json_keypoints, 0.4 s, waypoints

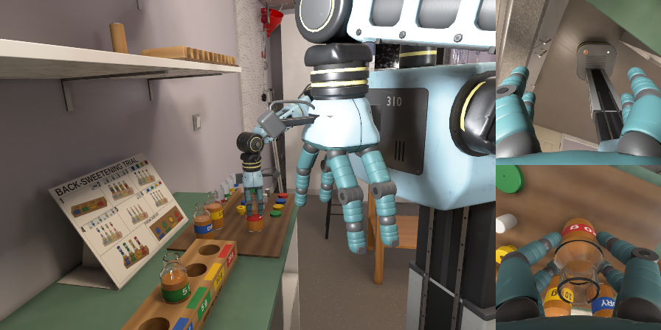R 261 -443 83, 0 0 -100, 19 98 0, 39, tips 19 -27 131, 19 28 131, -19 29 131, -19 -28 131. L 331 200 331, 0 0 -100, 0 -100 0, 112, tips 19 66 131, 19 -66 131, -19 -66 131, -19 66 131. Base. Camera 517 514 485, -24 -94 -25, -96 26 -6
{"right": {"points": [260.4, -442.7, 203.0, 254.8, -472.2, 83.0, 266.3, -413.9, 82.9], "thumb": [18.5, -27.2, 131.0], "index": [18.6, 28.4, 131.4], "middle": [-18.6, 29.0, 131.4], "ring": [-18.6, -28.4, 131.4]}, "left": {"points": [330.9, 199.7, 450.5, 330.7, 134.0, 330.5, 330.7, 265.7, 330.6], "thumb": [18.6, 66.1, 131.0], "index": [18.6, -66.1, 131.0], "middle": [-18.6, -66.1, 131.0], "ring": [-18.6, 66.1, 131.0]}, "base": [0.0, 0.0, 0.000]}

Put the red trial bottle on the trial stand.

{"right": {"points": [267.6, -436.7, 227.8, 263.7, -456.9, 107.9, 271.6, -417.1, 107.8], "thumb": [18.6, -9.9, 125.1], "index": [18.6, 1.0, 121.5], "middle": [-18.6, 1.6, 121.5], "ring": [-18.6, -1.0, 121.5]}, "left": {"points": [331.1, 199.5, 450.5, 331.0, 133.7, 330.5, 331.0, 265.4, 330.5]}}
